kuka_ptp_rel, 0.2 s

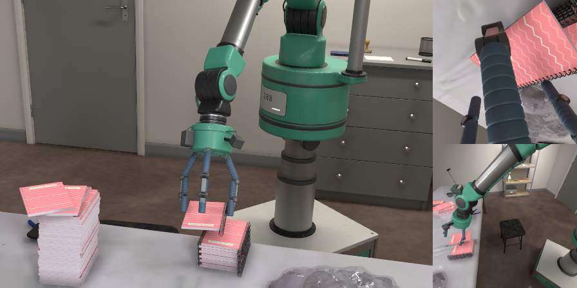R joints -34 39 40 52 20 23 59, 844 588 124, 31 36 -88, -58 -66 -48, 112. Torso joints 159. Camera 1486 1544 718, -54 -77 -35, -83 56 3

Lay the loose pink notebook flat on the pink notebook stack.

PTP_REL {A1 -2.33, A2 -0.51, A3 -0.21, A4 2.89, A5 -6.44, A6 -3.58, A7 11.58}
GRIP(106.0)
